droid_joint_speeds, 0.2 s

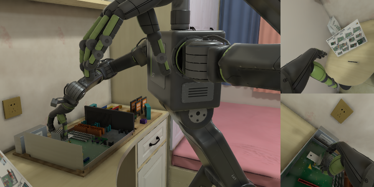R joints 57 51 -80 112 29 -91 105, 467 -267 100, 0 1 -100, 74 -67 -1, 50, tips 15 14 124, 23 78 125, 6 79 125, -10 42 56, -22 42 51. L joints 89 104 -40 120 104 -96 21, 284 429 473, 0 -2 -100, -100 0 0, 96, tips 15 12 123, 21 -106 124, 4 -106 125, -13 -107 122, -28 -104 102. Torso joints 457. Base. Camera 356 795 531, -23 -94 -25, -97 24 -1

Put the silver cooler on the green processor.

[-0.02, 0.01, -0.03, 0.01, -0.08, 0.03, 0.00, 0.63, 0.000, 0.000, 0.000, 0.000, 0.000, 0.000, 0.000, 0.000, 0.000, 0.000, 0.000, 0.000, 0.000, 0.000, 0.000, 0.00, 0.00, 0.00, 0.00, 0.00, 0.00, 0.00, 0.00, 0.000, 0.000, 0.000, 0.000, 0.000, 0.000, 0.000, 0.000, 0.000, 0.000, 0.000, 0.000, 0.000, 0.000, 0.000, 0.000, 0.000, 0.000, 0.00]
